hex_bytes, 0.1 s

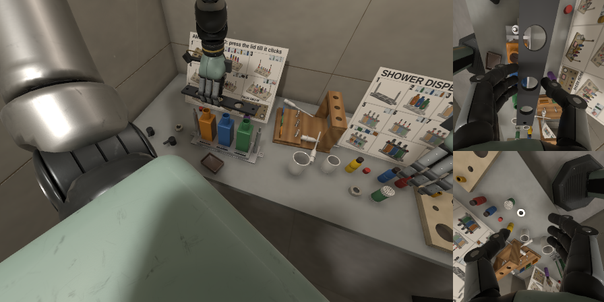R 439 352 188, 0 100 -1, -84 -1 -54, 66, tips 0 -43 145, 23 41 147, 0 41 147, -23 41 147. L -36 389 496, 0 100 1, 41 -1 91, 38, tips 0 30 144, 23 -25 146, 0 -25 146, -23 -25 146. Base. Head 45 55. Camera 601, 0 82 57, 100 0 0

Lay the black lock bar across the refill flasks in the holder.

80080080080080080078F8008008008008008008008008008008008007577788237EB7FA7B6D0B800800800800800800800800800800800800800800800800800
